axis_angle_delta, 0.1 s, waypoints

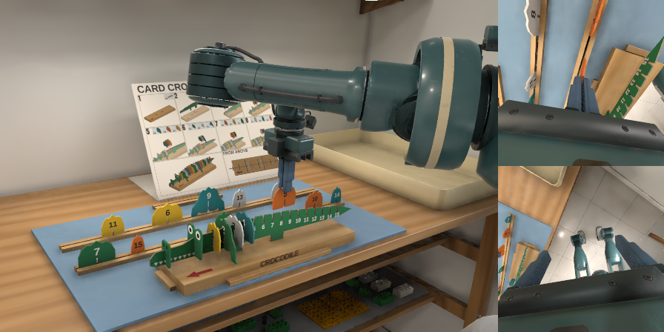R 415 39 329, 0 0 -100, 0 -100 0, 110. L 347 461 90, 1 -1 -100, -61 -79 0, 2. Base. Camera -684 311 469, 93 21 -31, 24 -97 4

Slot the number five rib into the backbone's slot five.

right position: 0.0 0.0 0.0
left position: -4.0 0.6 6.4; rotation: 0.01 0.02 1.00 20.8; gripper: 0.0
base: 0.0 0.0 0.0
